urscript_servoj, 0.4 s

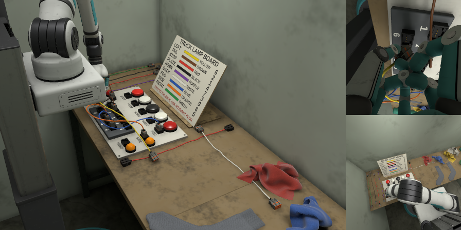R joints -60 50 111 -4 34 112, 267 339 105, -10 -26 -96, 67 -73 13, 15, tips 0 -22 152, 25 -8 108, -4 -6 133, -6 17 145, 20 6 93. Torso joints 876. Base. Camera -124 -1027 894, 41 73 -54, 87 -49 1
servoj([-1.0470, 0.8791, 1.9368, -0.0728, 0.6013, 1.9618])
rq_move(231)
set_thumb([0.000, -0.022, 0.152])
set_index([0.025, -0.008, 0.108])
set_middle([-0.004, -0.006, 0.133])
set_ring([-0.006, 0.017, 0.145])
set_little([0.020, 0.006, 0.093])
set_torso([0.876])
set_base([0.000, 0.000, 0.0000])

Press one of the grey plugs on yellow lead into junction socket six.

servoj([-0.7887, 0.9278, 1.9296, 0.5817, 0.6947, 1.5689])
rq_move(254)
set_thumb([0.000, -0.003, 0.143])
set_index([0.026, -0.008, 0.109])
set_middle([-0.004, -0.005, 0.133])
set_ring([0.000, -0.003, 0.133])
set_little([0.019, 0.007, 0.094])
set_base([0.000, 0.000, 0.0001])
